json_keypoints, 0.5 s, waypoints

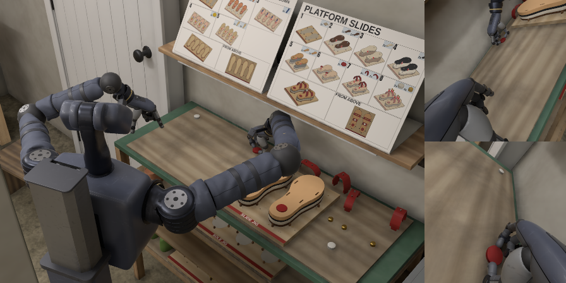R 650 -258 806, 0 0 -100, 61 79 0, 16, tips 18 24 107, 18 68 108, 6 44 69, -10 40 61, -21 39 55. L 492 111 921, 0 0 -100, -64 77 0, 63, tips 15 6 124, 15 -100 125, 6 -43 74, -10 -41 66, -22 -39 60. Base. Camera -837 -717 1991, 74 32 -59, 39 -92 -1
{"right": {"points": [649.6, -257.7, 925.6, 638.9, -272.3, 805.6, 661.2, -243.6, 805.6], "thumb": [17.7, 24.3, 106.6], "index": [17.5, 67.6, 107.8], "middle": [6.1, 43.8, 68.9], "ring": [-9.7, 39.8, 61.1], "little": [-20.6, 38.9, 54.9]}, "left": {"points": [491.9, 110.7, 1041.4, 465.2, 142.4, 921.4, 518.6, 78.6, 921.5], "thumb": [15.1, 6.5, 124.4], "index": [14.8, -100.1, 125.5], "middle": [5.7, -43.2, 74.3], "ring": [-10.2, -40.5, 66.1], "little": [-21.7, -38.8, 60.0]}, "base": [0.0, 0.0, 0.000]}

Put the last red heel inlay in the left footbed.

{"right": {"points": [620.1, -261.3, 955.3, 617.5, -266.8, 834.9, 630.3, -249.4, 835.8], "thumb": [17.5, 26.8, 105.2], "index": [18.2, 62.5, 106.3], "middle": [6.1, 44.4, 64.4], "ring": [-9.8, 40.4, 58.9], "little": [-20.6, 39.9, 53.1]}, "left": {"points": [492.1, 110.7, 1041.4, 465.3, 142.5, 921.4, 518.7, 78.6, 921.4], "thumb": [15.3, 6.5, 124.4], "index": [14.9, -100.1, 125.6], "middle": [6.2, -43.6, 73.7], "ring": [-10.2, -40.6, 65.8], "little": [-21.2, -38.8, 59.5]}, "base": [0.1, 0.0, 0.000]}
